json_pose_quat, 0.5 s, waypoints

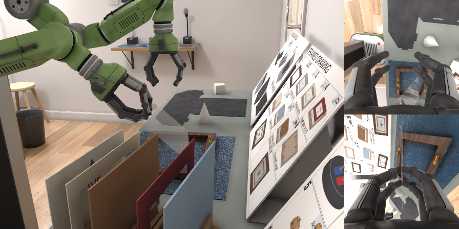R 457 -8 136, 71 20 -68, -66 -18 -73, 0, tips 18 -5 146, 18 6 146, -18 6 145, -18 -5 145. L 429 264 147, 0 0 -100, 100 8 0, 54, tips 18 35 146, 18 -35 147, -18 -35 146, -18 35 146. Base. Camera 725 -710 383, -26 91 -33, 96 26 -4
{"right": {"position": [0.457, -0.008, 0.136], "rotation": [0.318, -0.729, 0.556, -0.242], "gripper": 0.000, "thumb": [0.018, -0.005, 0.146], "index": [0.018, 0.006, 0.146], "middle": [-0.018, 0.006, 0.145], "ring": [-0.018, -0.005, 0.145]}, "left": {"position": [0.429, 0.264, 0.147], "rotation": [0.002, 0.677, 0.736, 0.001], "gripper": 0.054, "thumb": [0.018, 0.035, 0.146], "index": [0.018, -0.035, 0.147], "middle": [-0.018, -0.035, 0.146], "ring": [-0.018, 0.035, 0.146]}, "base": [0.000, 0.000, 0.000]}

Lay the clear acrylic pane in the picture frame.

{"right": {"position": [0.451, -0.003, 0.132], "rotation": [0.339, -0.728, 0.540, -0.253], "thumb": [0.018, 0.024, 0.126], "index": [0.018, -0.034, 0.114], "middle": [-0.018, -0.034, 0.114], "ring": [-0.018, 0.034, 0.114]}, "left": {"position": [0.429, 0.263, 0.146], "thumb": [0.019, 0.036, 0.147], "index": [0.018, -0.035, 0.146]}}
